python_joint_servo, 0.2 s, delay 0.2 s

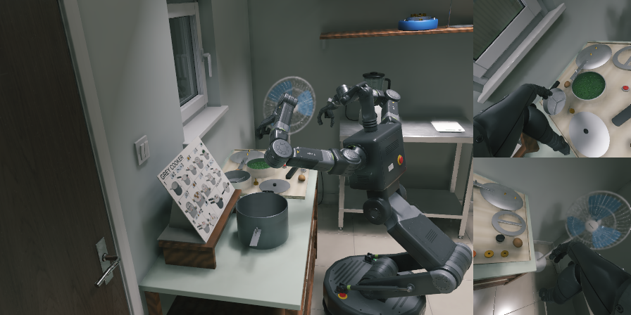R joints 141 64 -98 123 85 -88 65, 460 -263 204, 0 0 -100, 99 -12 0, 63, tips 15 7 124, 24 86 125, 7 86 125, -10 41 65, -21 39 59. L joints 130 58 -74 114 86 -105 63, 461 255 274, 0 0 -100, -98 -17 0, 96, tips 15 12 123, 23 -106 124, 6 -106 125, -10 -40 66, -21 -39 59. Torso joints 156. Base. Camera -660 1638 911, 65 -66 -38, -73 -68 -7
right.servo_j([2.464, 1.120, -1.716, 2.148, 1.491, -1.537, 1.129])
right.gripper.move(0.063)
right.move_thumb(0.015, 0.007, 0.124)
right.move_index(0.024, 0.086, 0.125)
right.move_middle(0.007, 0.086, 0.125)
right.move_ring(-0.010, 0.041, 0.065)
right.move_little(-0.021, 0.039, 0.059)
left.servo_j([2.270, 1.009, -1.292, 1.992, 1.499, -1.827, 1.098])
left.gripper.move(0.096)
left.move_thumb(0.015, 0.012, 0.123)
left.move_index(0.023, -0.106, 0.124)
left.move_middle(0.006, -0.106, 0.125)
left.move_ring(-0.010, -0.040, 0.066)
left.move_little(-0.021, -0.039, 0.059)
torso.move(0.156)
base.move(0.000, 0.000, 0.000)

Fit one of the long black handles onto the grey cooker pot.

right.servo_j([2.464, 1.118, -1.717, 2.148, 1.489, -1.537, 1.129])
right.move_thumb(0.015, 0.008, 0.124)
right.move_middle(0.006, 0.086, 0.125)
left.servo_j([2.268, 1.010, -1.292, 1.992, 1.499, -1.825, 1.098])
left.move_ring(-0.010, -0.040, 0.067)
base.move(0.007, -0.012, -0.018)
